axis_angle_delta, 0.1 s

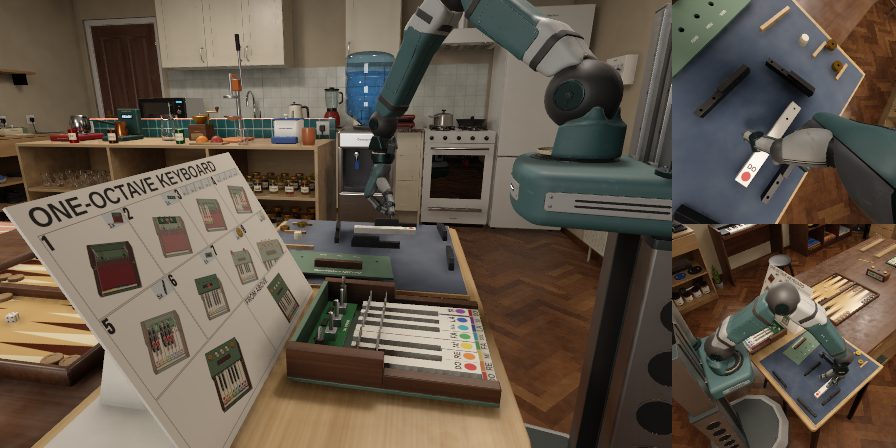R 439 -227 65, -60 -10 -80, 79 13 -61, 0, tips 74 41 109, 21 49 123, 6 40 64. Base. Camera 176 827 341, 36 -89 -28, -93 -38 -1

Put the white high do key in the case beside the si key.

position: 0.2 -0.2 -0.5; rotation: -0.02 -0.05 -1.00 1.0; thumb: 0.0 0.0 0.0; index: 0.0 0.0 0.0; middle: 0.0 0.0 0.1
base: 0.0 0.0 0.0
